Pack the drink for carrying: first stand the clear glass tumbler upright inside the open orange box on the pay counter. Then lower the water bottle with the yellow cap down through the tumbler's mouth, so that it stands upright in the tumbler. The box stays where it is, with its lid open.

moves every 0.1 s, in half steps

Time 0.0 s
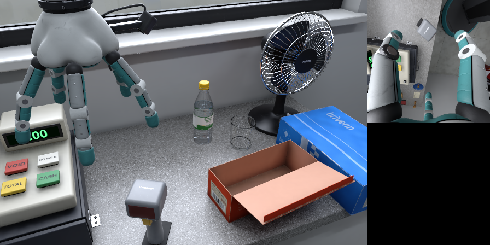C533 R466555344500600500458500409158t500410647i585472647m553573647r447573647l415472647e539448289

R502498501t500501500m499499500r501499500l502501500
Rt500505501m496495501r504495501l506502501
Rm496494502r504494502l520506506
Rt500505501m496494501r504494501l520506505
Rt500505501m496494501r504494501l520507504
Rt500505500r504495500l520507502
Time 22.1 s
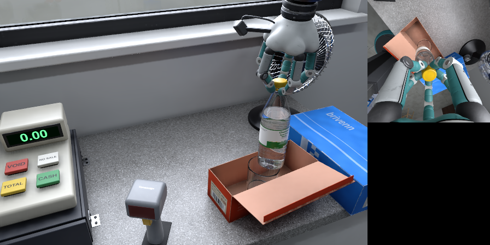C533 R550571398497599511590498544022t500481645i518494644m512516645r488515645l482495644e562451308

R499506497508500503500
R499506496509500503500
R501506496509500503500
R501504498506500502500
Ri466513473m479470472r525473470l533508475
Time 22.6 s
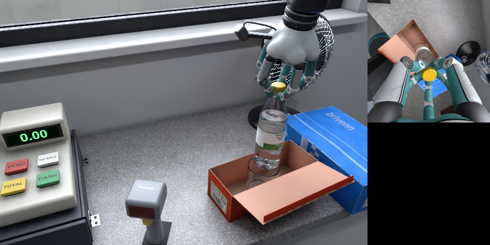C533 R550573398494598518590497544022t500481645i518494644m512516645r488515645l482495644e562450306

R499496497502500501500
hold
hold
hold
hold
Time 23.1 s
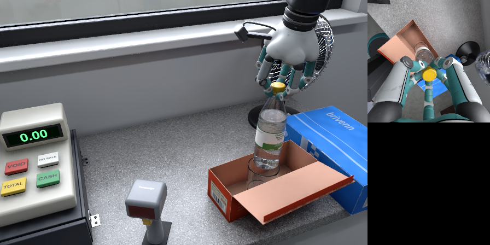C533 R550573398494598518590497544022t500481645i518494645m512516645r489515645l482495644e562450306

R501510496i467514473l533507475
R501524496
R501532496
R501534498
R501546496
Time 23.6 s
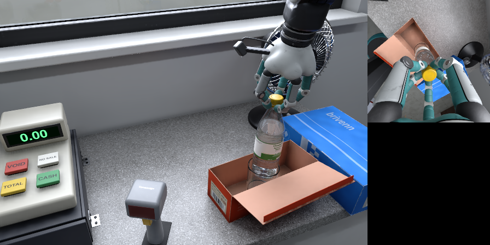C533 R550582398494598518590497544022t500481645i518494645m512516645r488515645l482494644e562452310

R501558498
R501558498
R501550496
R501534496
R501520496r526473469l533506476
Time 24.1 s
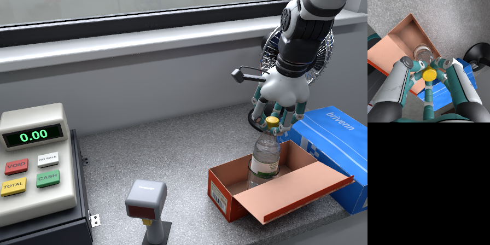C533 R550596398494598518590497544022t500481645i518494644m512516645r488515645l482494644e561458319

R499506496
hold
hold
R501500498
Rt500519488i473511481m483476481r519478479l526505484
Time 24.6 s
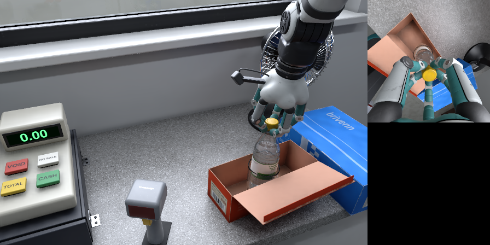C533 R550596398494598518590497544022t500481645i518494645m512516645r489515645l482494644e561458320

Rt500507497i490504495m494491495r508492495l509502496
R501498498t500499500i500500501m500500501r501500500l500500501
Ri501500500m501500500r500501500l499500500
Rt500500499m500500499
R501500498t500500499i500500499m500500499r500500499l500500499
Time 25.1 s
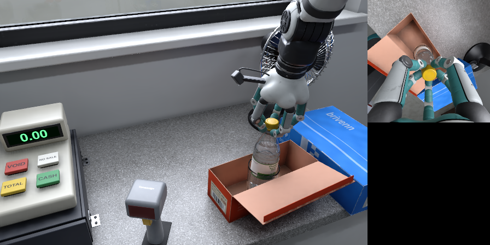C533 R550596398494598518590497544027t500479645i520493645m513518645r487517646l480494645e561458320

R501494498t500498499i502499499m501501499r499501499l498499499
R502484494t500492500i507498500m504506500r496506499l493497500
R503470491t500486501i513496501m508511501r493511500l487495501
R504452482t500485501i514496501m508512501r491514500l483495501
R508438473t500487501i513496501m508511501r492512501l485496501
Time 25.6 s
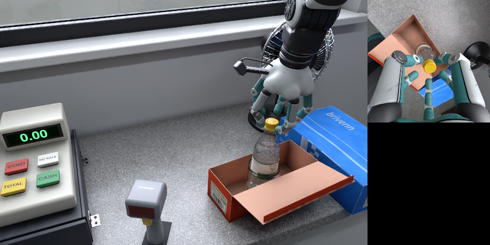C533 R551589395494598518590497544055t500464646i533489646m520528646r479529646l466489646e561455315

R510430459t500489501i512496501m507510501r493510501l488496501
R513430447t500489501i512496501m507510501r493509501l490497501
R512442449t500489501i512496501m507510501r493509501l489496501
R510460459t500491500i510497500m506508500r494508500
R506480477i506498500
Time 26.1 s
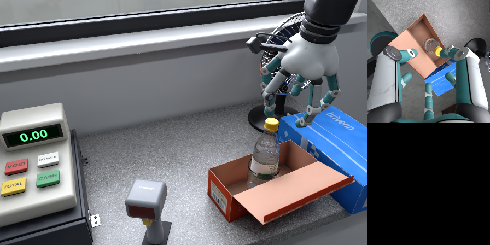C533 R554574384494598519590497544087t500448647i549484647m530541647r470541647l451484647e564446296

R503492492
hold
hold
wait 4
R500500500
hold
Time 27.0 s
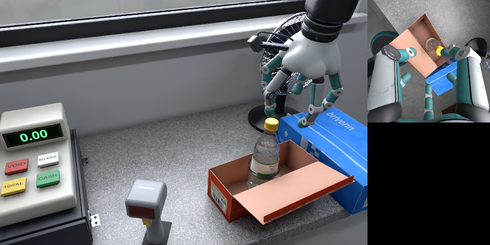C533 R554574384494598518590497544091t500447647i550484647m531543647r469543646l450484647e564446295

R500500500
hold
hold
hold
hold
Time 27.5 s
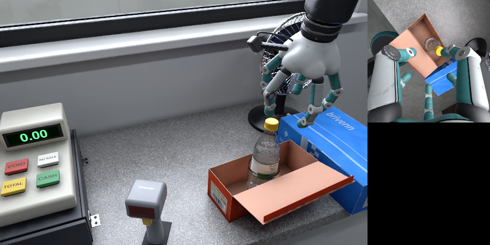C533 R554574384494598518590497544091t500447647i550484647m531543647r469543646l450484647e564446295

hold
hold
hold
hold
hold
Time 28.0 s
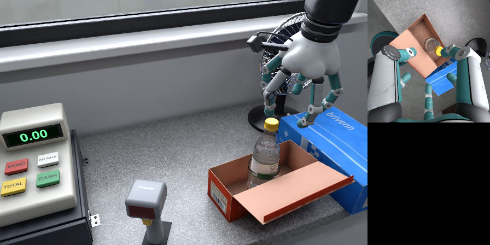C533 R554574384494598518590497544091t500447647i550484647m531543647r469543646l450484647e564446295

done
